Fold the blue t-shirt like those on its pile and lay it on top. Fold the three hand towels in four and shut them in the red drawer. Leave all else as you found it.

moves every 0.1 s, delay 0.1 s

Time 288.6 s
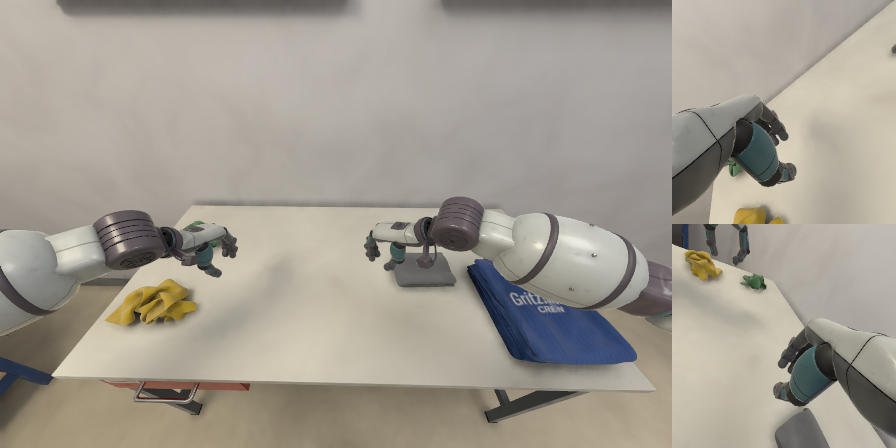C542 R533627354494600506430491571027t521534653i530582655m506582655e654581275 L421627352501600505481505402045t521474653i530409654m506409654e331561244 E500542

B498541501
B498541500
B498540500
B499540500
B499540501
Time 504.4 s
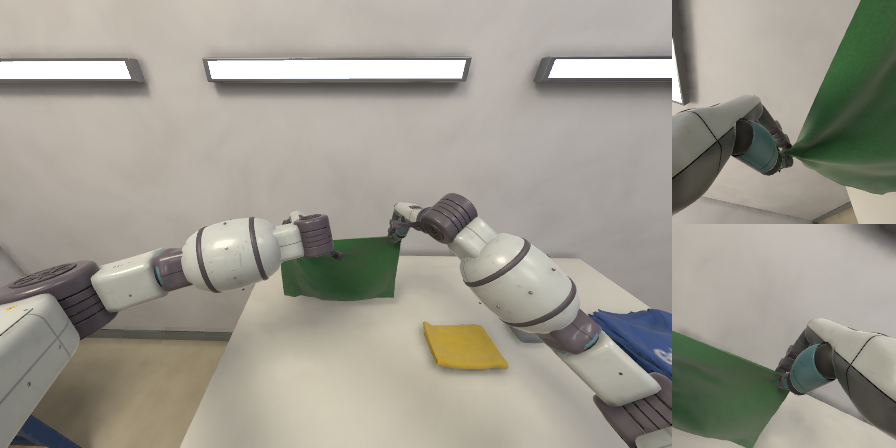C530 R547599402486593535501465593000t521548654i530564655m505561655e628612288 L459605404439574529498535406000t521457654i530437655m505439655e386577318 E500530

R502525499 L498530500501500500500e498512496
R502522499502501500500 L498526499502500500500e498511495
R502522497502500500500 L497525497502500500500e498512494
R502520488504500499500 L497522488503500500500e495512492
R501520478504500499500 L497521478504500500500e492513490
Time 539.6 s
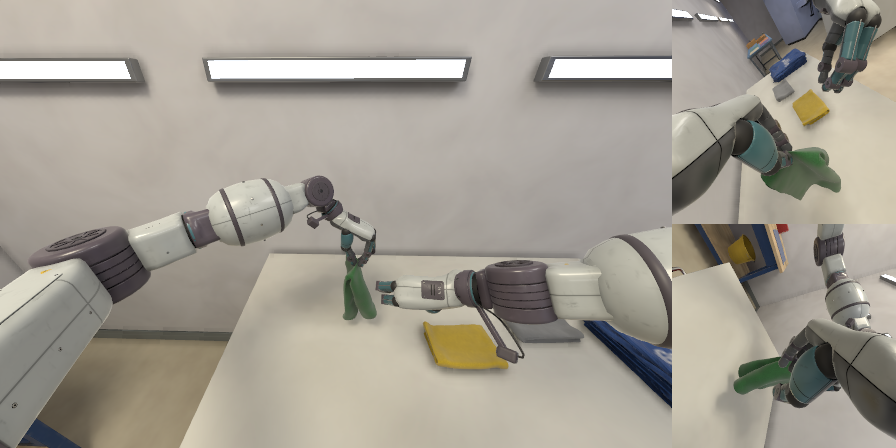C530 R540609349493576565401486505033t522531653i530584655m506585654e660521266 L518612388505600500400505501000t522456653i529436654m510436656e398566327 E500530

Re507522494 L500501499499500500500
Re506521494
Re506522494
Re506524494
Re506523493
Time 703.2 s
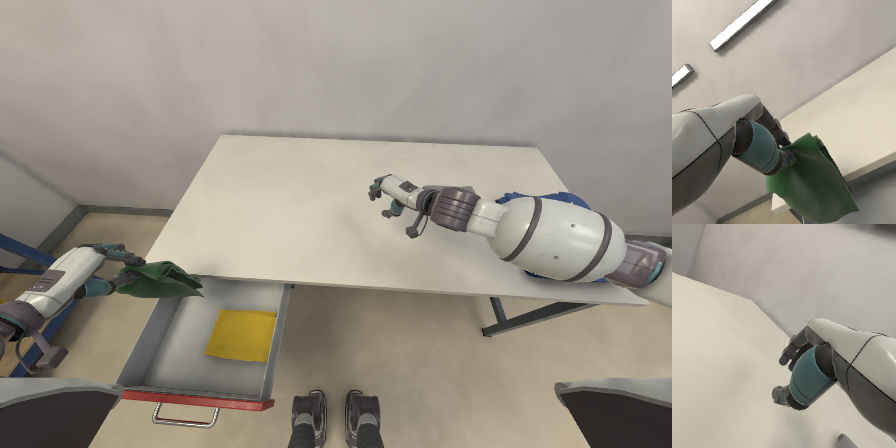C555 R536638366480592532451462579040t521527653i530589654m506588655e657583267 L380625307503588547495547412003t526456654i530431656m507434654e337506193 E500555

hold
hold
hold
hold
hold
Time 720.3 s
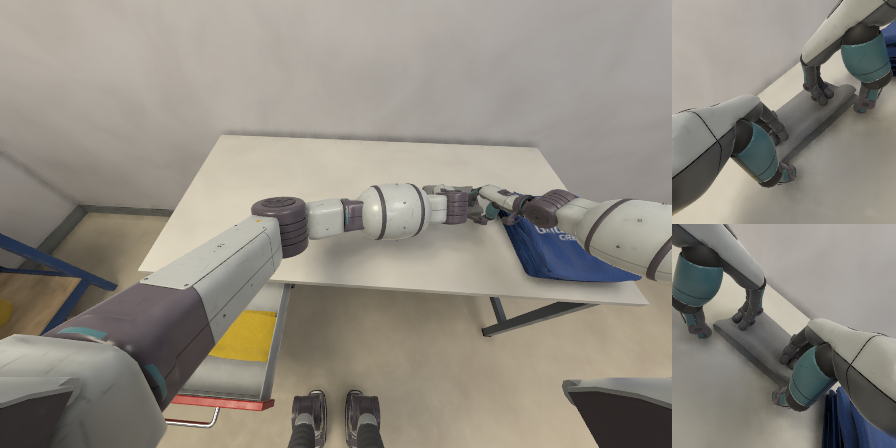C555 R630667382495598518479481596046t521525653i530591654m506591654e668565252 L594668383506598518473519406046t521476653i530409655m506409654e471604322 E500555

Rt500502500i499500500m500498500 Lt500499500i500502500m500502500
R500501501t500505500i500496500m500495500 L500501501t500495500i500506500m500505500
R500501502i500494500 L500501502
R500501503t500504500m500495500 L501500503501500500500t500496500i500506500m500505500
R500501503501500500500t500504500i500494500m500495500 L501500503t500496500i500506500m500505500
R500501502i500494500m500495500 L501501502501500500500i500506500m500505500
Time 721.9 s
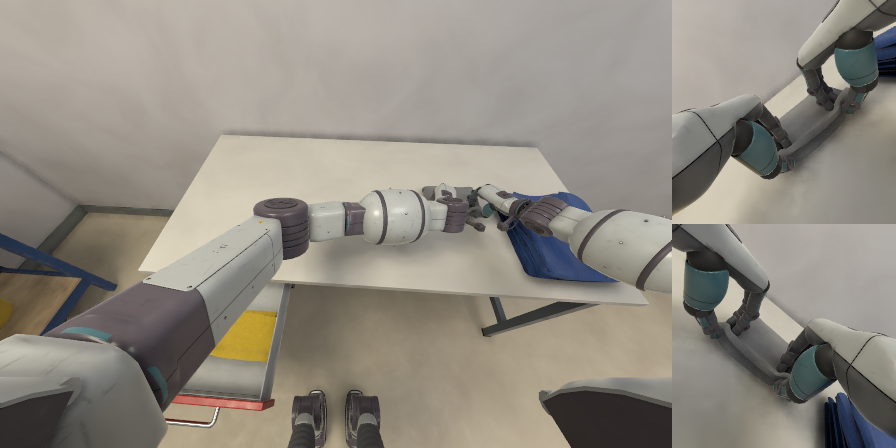C555 R629667385496595531479469592013t522539654i530571655m506573655e667572248 L595667386506595531472531409013t522461654i530429655m506427655e472605321 E500555

R501501501501500500500t499507499i500493499m500494499 L500501501501500500500t499492499i500508499m500507499
Rt499501499i500497499m500494499 Lt499497499i500508499m500507499
Ri500498499m500494499 Li500506499m500504499
Rt500509498i500493498m500497499 Lt501482495i499512496m500507497
Rt501523493i499484494m500494496 Lt503468489i498519491m501511494
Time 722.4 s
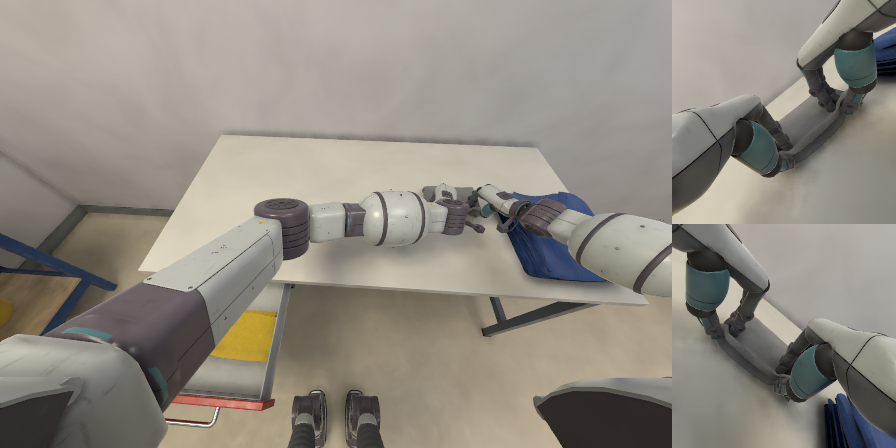C555 R629667386496594533479466592008t522539654i530568655m506568655e667573247 L595667387506594533473533410008t522461654i530435656m506432656e472605321 E500555

Rt503535487i499476490m501490494 Lt504458483i498526488m501514493
Rt503536484i498474487m501488493 Li500526488
Ri500474488 Li502526488
Lt504461483
Rt503534485 Lt504460483m501513494
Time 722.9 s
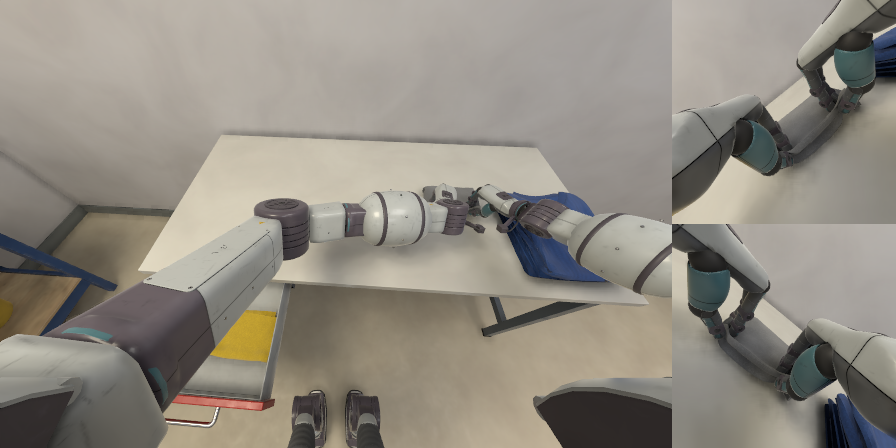C555 R629667386495594534479466592001t523545653i530566655m506567654e667573247 L595667387506594533473533410002t522457654i529436655m506434654e472605321 E500555

R501501500t503535485i499473488m500488495 L500501500
R501497500 L500498501i499527487
R501493501 L500493501
R501488501t504536484i499472487m502488494 L500487501
R501483501 L500484501
R501482500 L500483501e498491505
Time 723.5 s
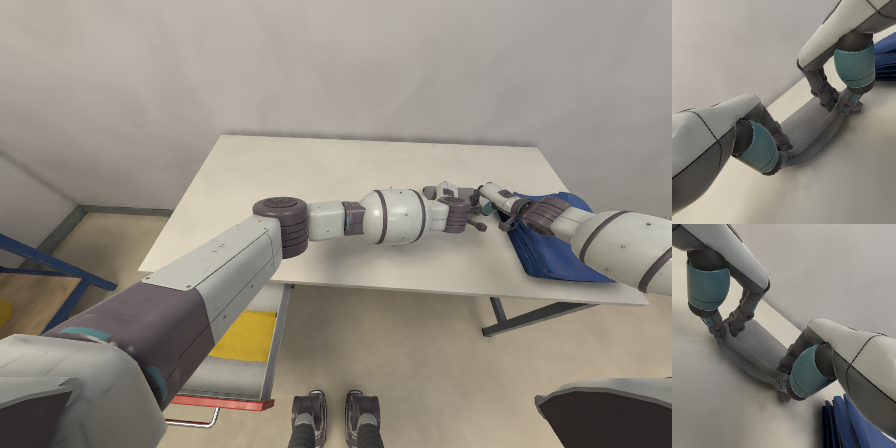C555 R629664386495594533479466592001t522545653i529566656m505565654e667571246 L595664386506594533472533410001t522457654i529436655m506435655e471604322 E500555

R500485500 L500485500e498492505
R500489500 L500489500e499495504
R500493500 L500494500e499497502
hold
hold
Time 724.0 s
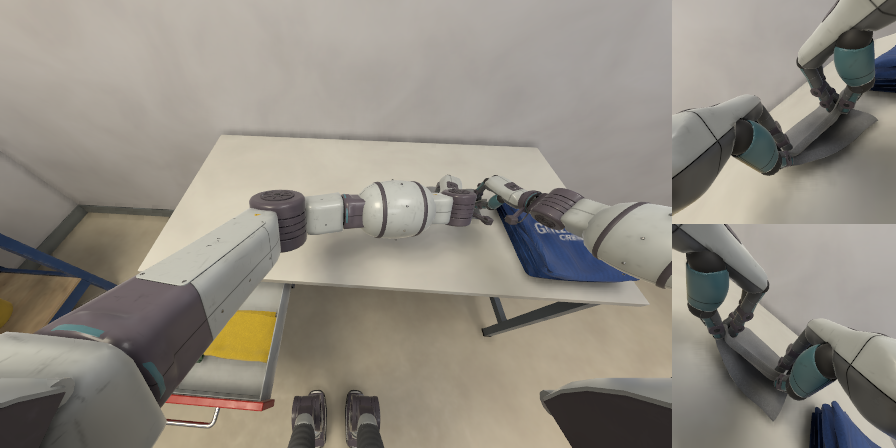C555 R629656386496594533479466592000t524544653i531565656m507565654e669566245 L595657387506594533473533410001t522457654i529436655m506435655e470601324 E500555

L499501499
hold
hold
L500501500
R500503499 L500503499
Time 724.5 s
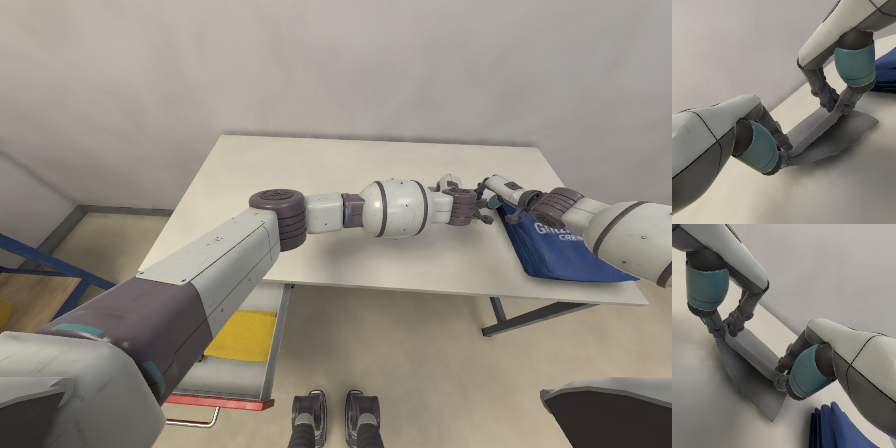C555 R629656386496594533479467592000t524544653i531565656m507565654e669566245 L595657387506594533473533410001t522457654i529436655m506435655e470601324 E500555

R500506498499500500500 L500506498
R500509497 L500509498499500500500
R500511497499500500500 L500511497498500500500
R500513497498500500500 L500512497
R500512497 L500512496499500500500
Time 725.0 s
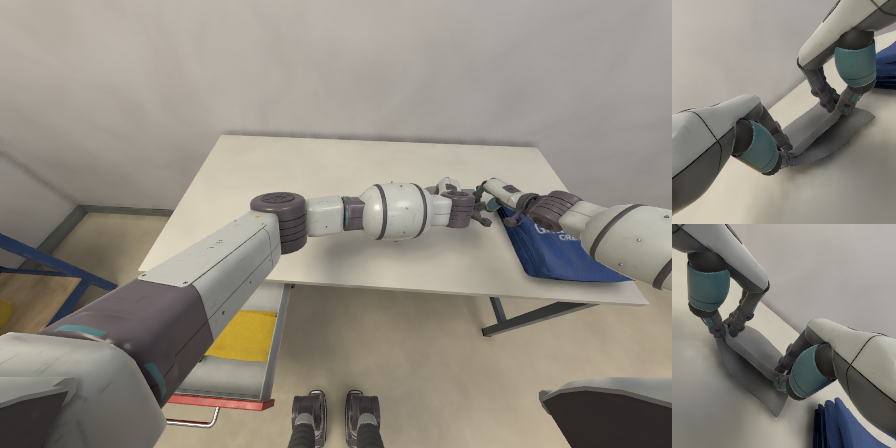C555 R629660385495595532479468592000t524544653i531565656m507565654e668567246 L595660386506595531473532409001t522457654i529436655m506435655e470602323 E500555

R500509497499500500500 L500510497499500500500
R500507497 L500507498499500500500
R500503499 L500503499
hold
hold
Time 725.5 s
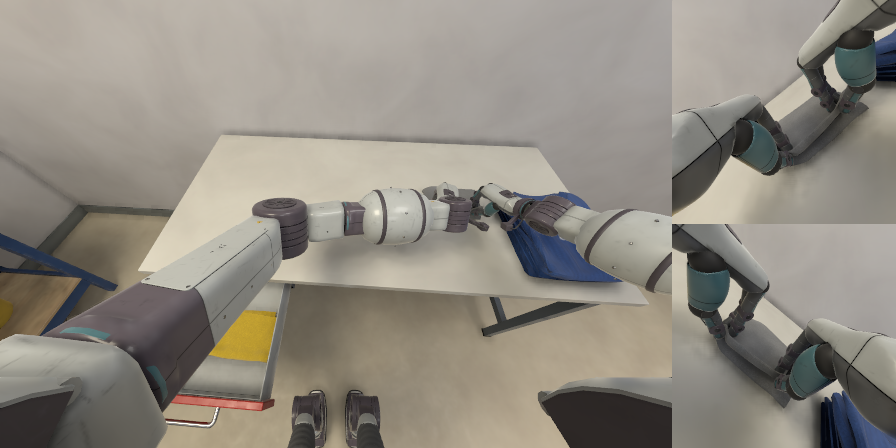C555 R629664383495595530479469593000t524544653i531565656m507565654e668569246 L595665385506595530473530409001t522457654i529436655m506435655e471605321 E500555

hold
R500500499499500500500t502532487i497477490m499492495 L500500499499500500500t503465485i499523489m500509494e499497502
R500500499498500500500t500512495i498497498m499505499 L500500498498500500500t501485494i500504497m500495498
R500500499498500500500t498488500i498517500m499518500 L499500498498500500500t499510499i500481500m500482500
R500501498498500500500t498480500i499523500m500523500e501492504 L499500498498500500500t499520500i500475500m500476501
R500500498498500500500t499477501i499525499m500521501e501492504 L500500499498500500500t499523500i500475499m500480500
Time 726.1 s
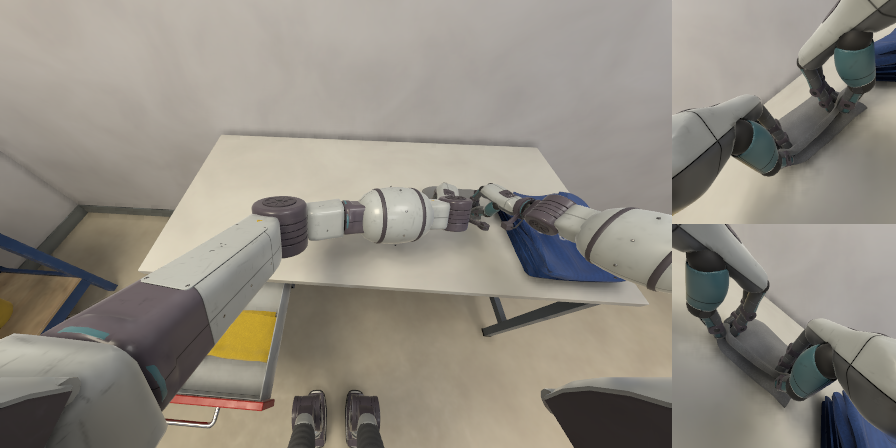C555 R629664383495596529479471593006t523544652i530569655m506572654e668568247 L594665384506596528473529408006t522456653i530431655m506428654e471604322 E500555

R500499498498500500500t499487501i500514499m500511501 L500499499498500500500t500513500i500487499m500489500
R500500497497500500500t500497500i500505499m500503500 L500500498498500500500t500503500i500496499m500497500
R500500498 L500500498498500500500i500501500
R500499499498500500500i500499500 L500500498498500500500
R499501498497500500500 L500501498498500500500
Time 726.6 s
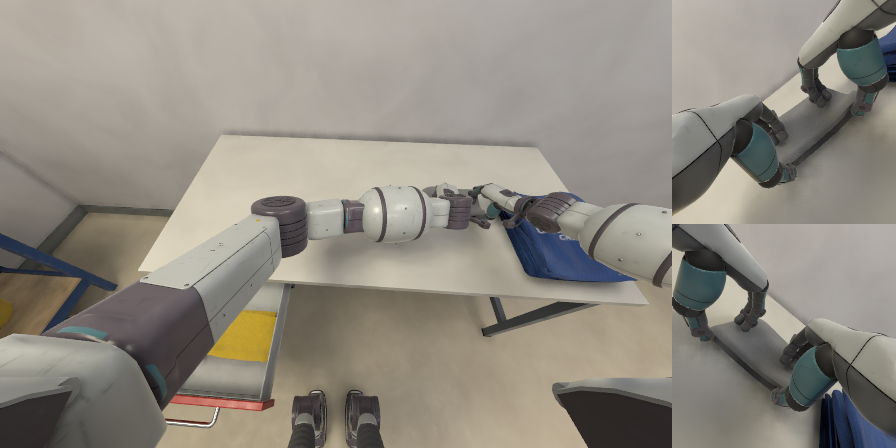C555 R629664382496597525479475594047t521524653i530592654m506591654e668565248 L594665383506597525473525407047t521476653i530408654m506408654e471604322 E500555

R500499499 L500500498498500500500
R499500498498500500500 L500500499498500500500
R500500498498500500500 L500500499498500500500
R500500499498500500500 L500500498498500500500
R500500499
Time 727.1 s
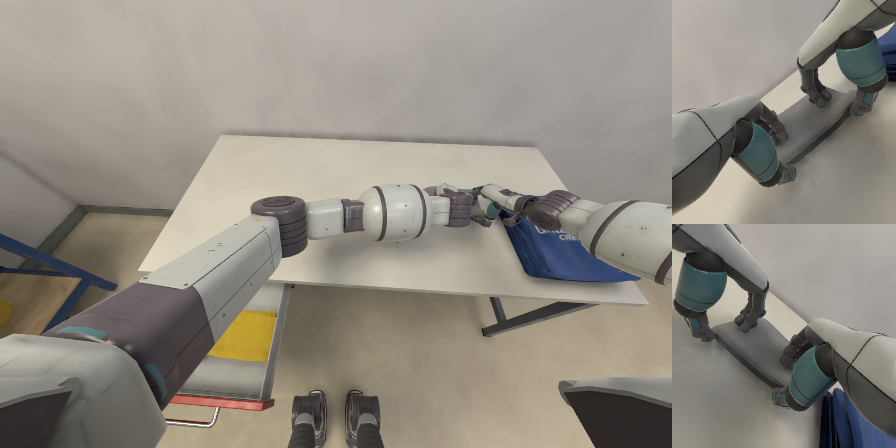C555 R629664381496598521479478595046t522525653i530591654m506591654e669563249 L594665382506598521473522406046t521476653i530409654m506409654e471604322 E500555

hold
hold
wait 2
R500496499 L500495500
R500490499 L499490499
R500484499 L499484499
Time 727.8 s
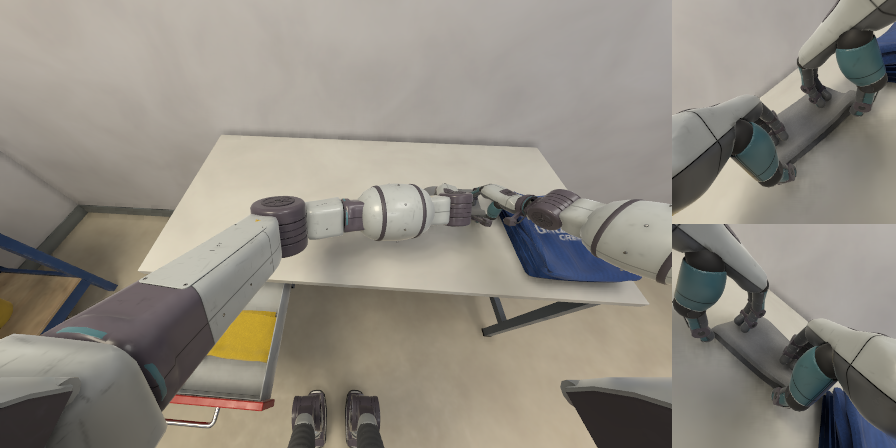C555 R629664380495598520479480596046t522525653i530591654m506591654e669563249 L594664381506598520473521406046t521476653i530409654m506409654e470604322 E500555

R500481498 L500481498e498491506
R500478498 L500478498e498489507
R500479498 L500479498e498490506
R500483498 L500483498
R500488499 L500489499
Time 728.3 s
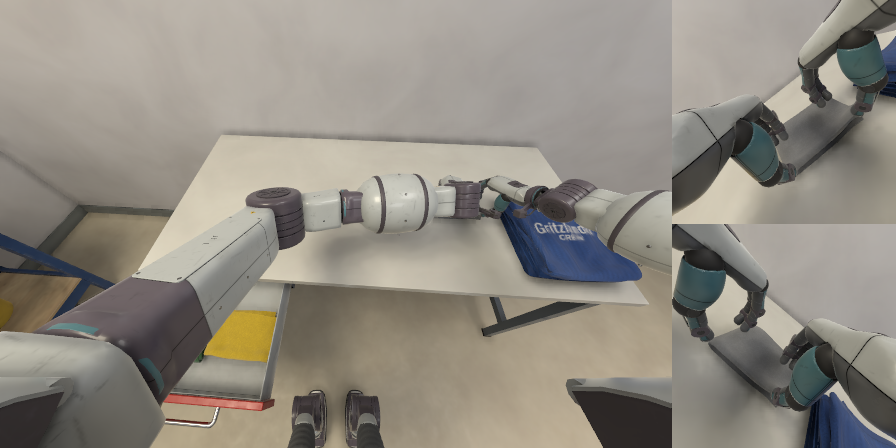C555 R629653380496598520479479596046t522525653i530591654m506591654e670558246 L594654381506598520473521406046t521476653i530409654m506409654e469599325 E500555

R500494500 L500494499
hold
R500500500
hold
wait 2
R500497498 L498499502500503500500i500499500
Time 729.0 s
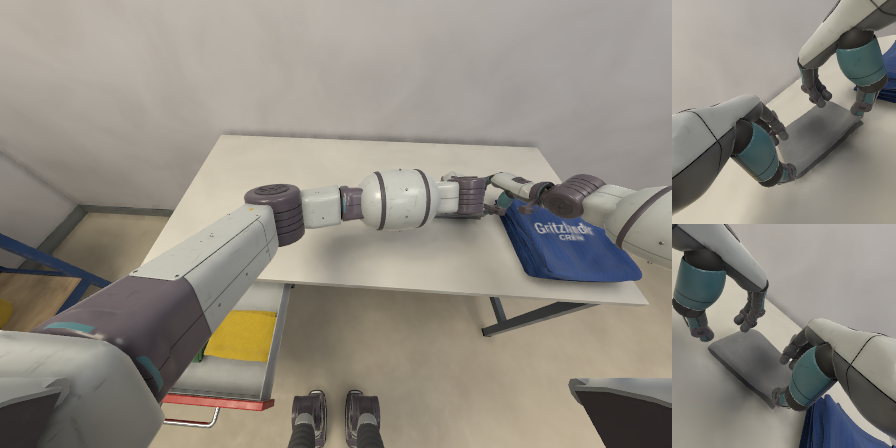C555 R629650379496598520479479596046t522525653i530591654m506591654e671556245 L594650380506598520473521406046t521476653i530409654m506409654e469598326 E500555

R501495495 L495499503500507500500
R502491492500500501500 L492498505500511500500
R503490489 L490498505500513500500
R503489488499500501500 L490498506500514500500
R502489488 L490499506500515499500e475489508
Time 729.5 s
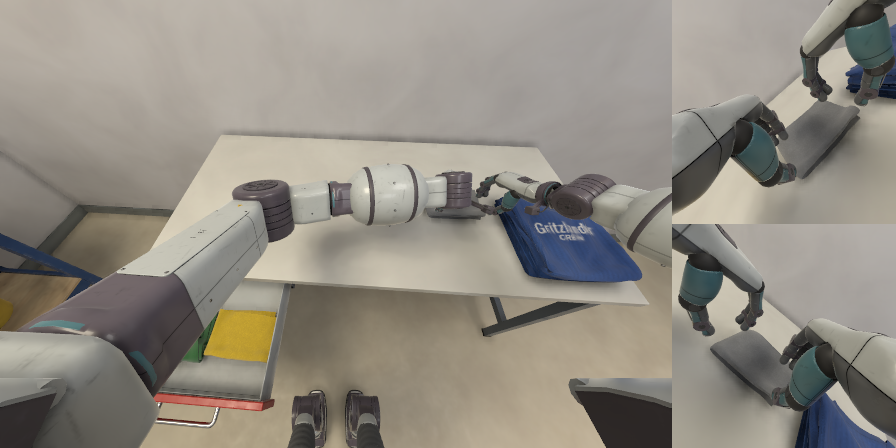C555 R630647376495598520479479596046t522525653i530591654m506591654e672553241 L592650382508598519459521411047t521476653i530408654m506409654e462597328 E500555

R503489488 L491499507500515499500
R503490488499500501500 L492499507499515500500
R502491488 L493501506499515500500
R501490489 L495499507500515499500
R501490488500500501500 L495499507500515499500
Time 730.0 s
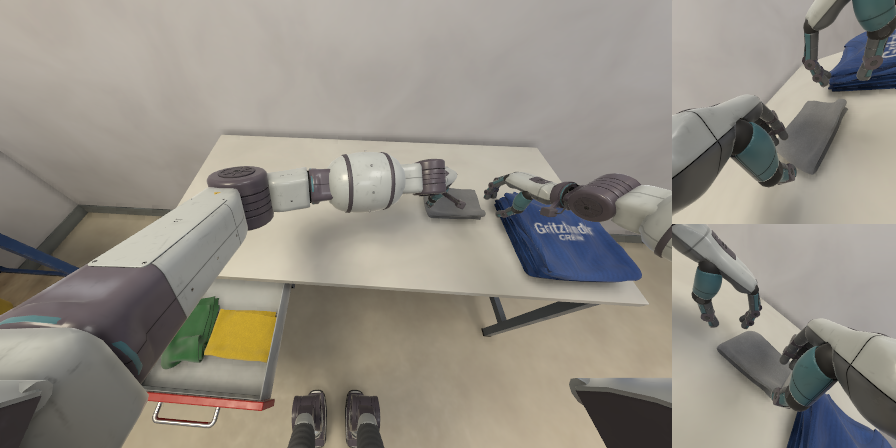C555 R631641369494598519479480596046t522525653i530591654m506591654e673548235 L587650385513598516436521426047t521476653i530408654m506409654e451591332 E500555

R500491487 L497500507499515500500
R500492487 L498500507499515500500
R499492488 L499500507499515500500
R500492488 L499501507499515500500e501474510
R499492488500501500500 L500501508499515500500
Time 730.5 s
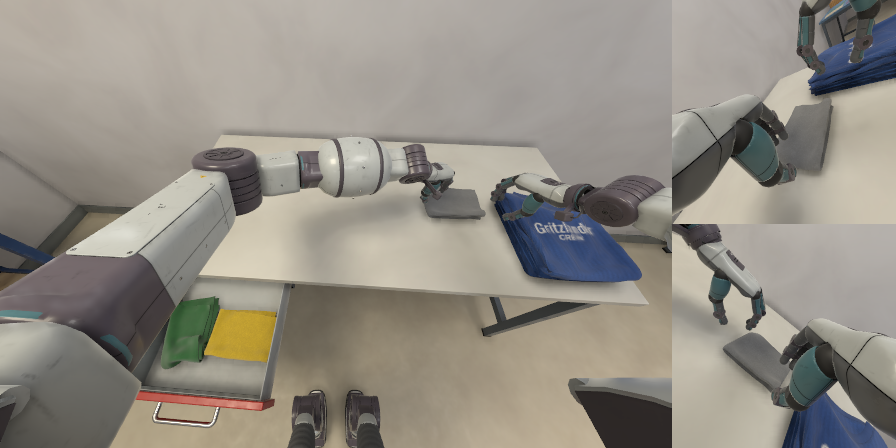C555 R631636363493598519480480596046t522525653i530591654m506591654e674542228 L586649388517598512418520446047t521476653i530408654m506409654e447582335 E500555

R499492487 L500501508500515500500
R499492487500500499500 L500501509500515500500
R499492487 L501501509499515500500
R499493487 L502502508499514500500
R499493487501500500500 L502503508500514500500
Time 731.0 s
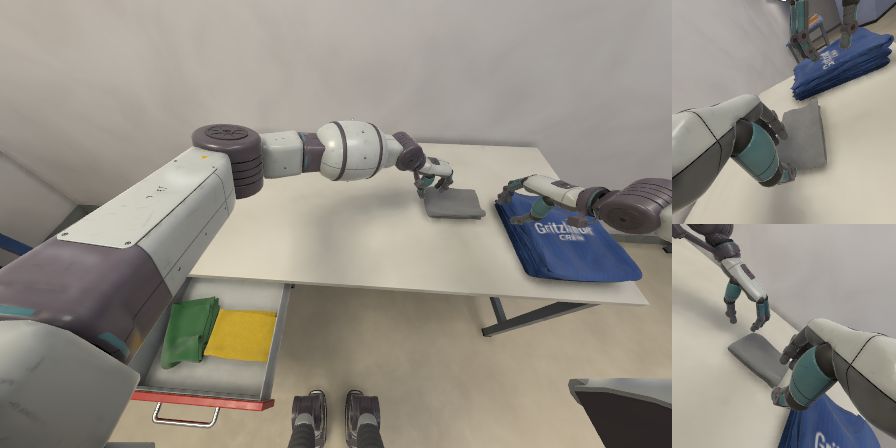C555 R631631356494598519480480596046t522525653i530591654m506591654e674537222 L586650392519598507406520471047t521476653i530408654m506409654e451574338 E500555

R499494487 L502503508500515501500
R499493487500500499500 L503502508500515501500
R499494487500500499500 L503503508500514500500
R500496489 L503504506500512500500
R499497492 L502502505500509501500
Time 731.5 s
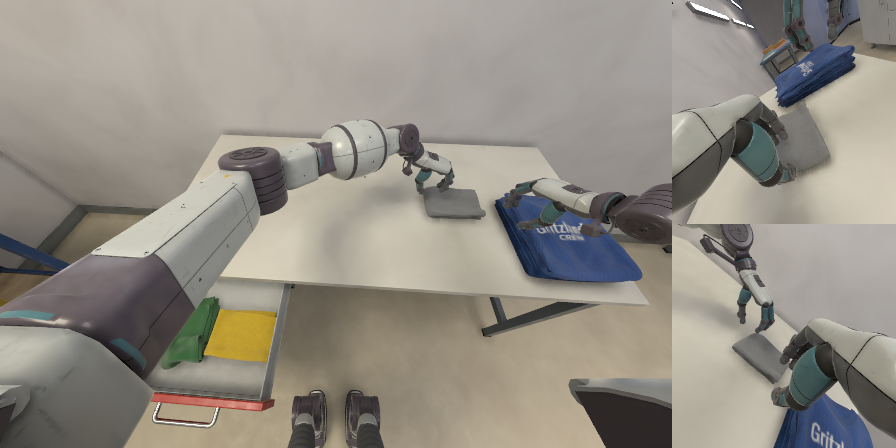C555 R630628348496598520480479596046t522525653i530591654m506591654e673531215 L588651396520598501402520498047t521476653i530408654m506409654e462583334 E500555

hold
R500500499 L500500501
hold
hold
hold
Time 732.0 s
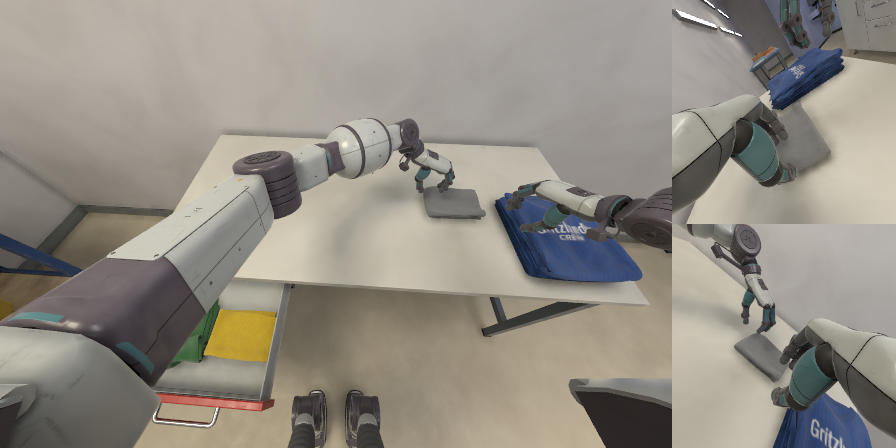C555 R630627346495598520480479596046t522525653i530591654m506591654e673530214 L588652397519598499402519506047t521476653i530408654m506409654e467583333 E500555

hold
L502503500
L502507500
L503511499
L504513500e509503497
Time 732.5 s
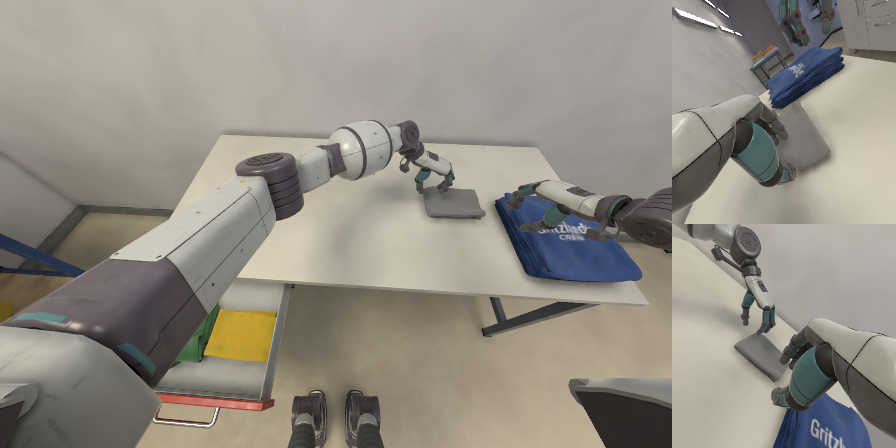C555 R630627346495598520480479596046t522525653i530591654m506591654e673530214 L589654397519598499402519505047t521476653i530408654m506409654e469584333 E500555

L504515500e510504496
L503515500e510506495
L503516499e509507495
L502515500e509506495
L501515501e508506495
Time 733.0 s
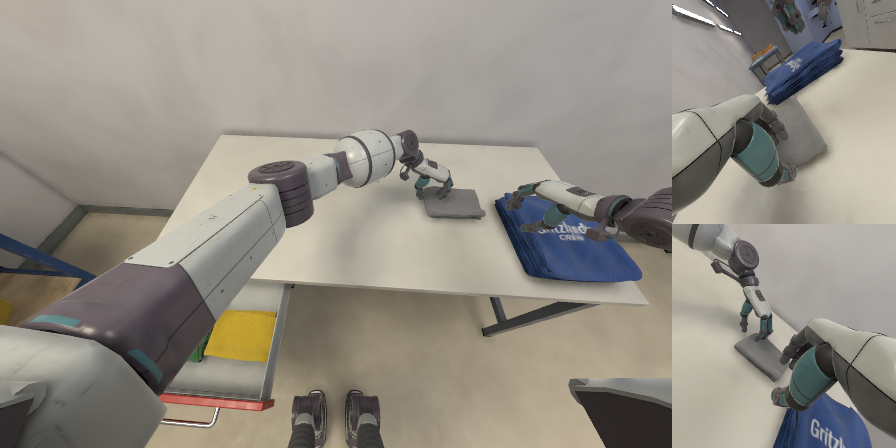C555 R630627346495598520480479596046t522525653i530591654m506591654e673530214 L591662397519598499402519505047t521476653i530408654m506409654e474587330 E500555

L501514501e508506495
L500512499e506505496
L500508500
L500504500m500499500
hold
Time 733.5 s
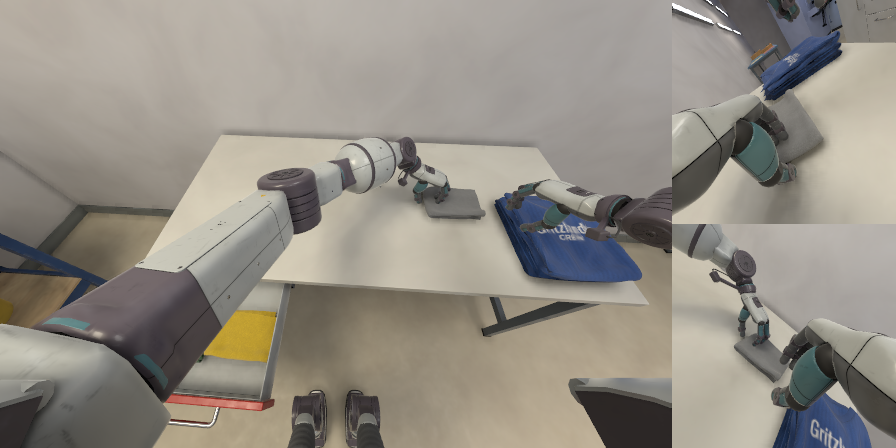C555 R630627347495598520480479596046t522525653i530591654m506591654e673530214 L591667397519598499402519505047t521476653i530408654m506409654e478590328 E500555

hold
Lt500501500
Lt500499500i500501500m500501500
L501502500t500495500i500504500m500505500
L502501500
L503501500i500504500m500505500
L503501500t500496500i500504500m500505500
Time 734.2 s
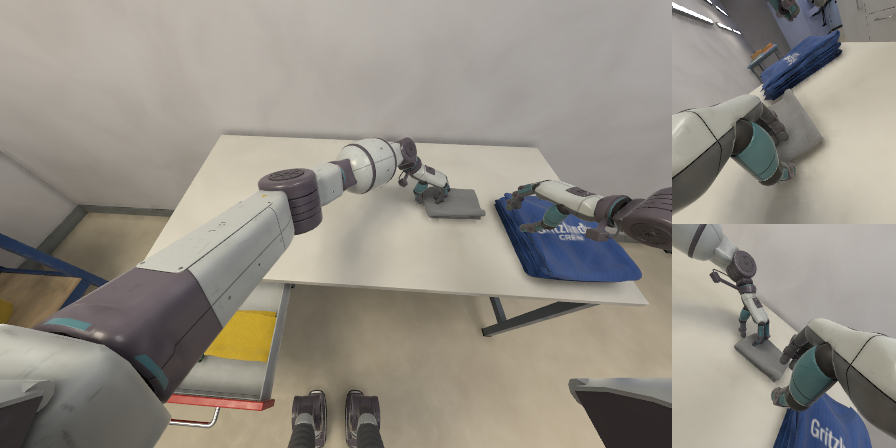C555 R630627346495598520480479596046t522525653i530591654m506591654e673530214 L591668397519598499402519505040t521471653i530411654m506411654e479590328 E500555

L502500500t500496500i500504500m500505500
L502500500t500496500i500504500m500505500
L502501500t500496500i500504500m500505500
L503501500t500496500i500505500m500505500
L502501500t500496500i500505500m500505500
